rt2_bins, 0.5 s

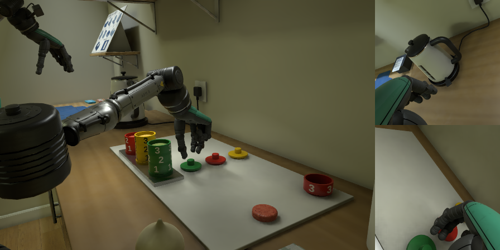R 459 -491 59, -1 -1 -100, 100 -8 -1, 36, tips 15 22 125, 24 72 126, 6 73 126, -10 40 66, -22 39 60. L 452 21 272, 0 0 -100, -100 0 0, 96, tips 15 12 123, 21 -106 124, 4 -106 125, -13 -107 122, -28 -104 102. Base. Camera -148 -856 305, 83 51 -24, 51 -86 -4

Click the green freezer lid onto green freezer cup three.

0 128 128 110 128 128 128 199 128 135 128 128 122 128 128 122 128 128 128 128 128 128 128 128 128 128 128 128 128 0 128 128 128 128 128 128 128 128 128 128 128 128 128 128 128 128 128 128
